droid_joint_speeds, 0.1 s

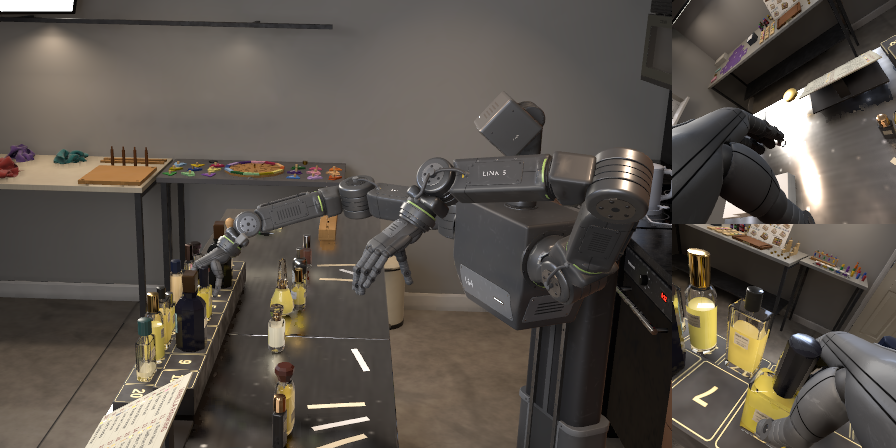R joints 86 70 -100 64 113 -34 10, 604 -511 1062, 17 38 -91, 94 -35 3, 39, tips 13 13 104, 17 66 106, 3 65 105, -11 65 102, -24 65 92. L joints -17 137 44 123 102 -61 66, 447 170 1307, 0 0 -100, -100 0 0, 81, tips 13 10 103, 18 -89 104, 3 -89 105, -11 -90 102, -24 -88 86. Torso joints 837. Base. Camera 1051 1402 1810, -37 -89 -28, -93 38 2

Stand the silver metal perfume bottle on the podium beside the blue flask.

[0.04, 0.02, -0.02, 0.07, -0.06, 0.00, 0.08, 0.48, 0.000, 0.011, 0.001, 0.000, 0.000, 0.000, 0.000, 0.000, 0.000, 0.000, 0.000, 0.000, 0.000, 0.000, 0.000, 0.00, 0.00, 0.00, 0.00, 0.00, 0.00, 0.00, 0.00, 0.000, 0.000, 0.000, 0.000, 0.000, 0.000, 0.000, 0.000, 0.000, 0.000, 0.000, 0.000, 0.000, 0.000, 0.000, 0.000, 0.000, 0.000, 0.00]
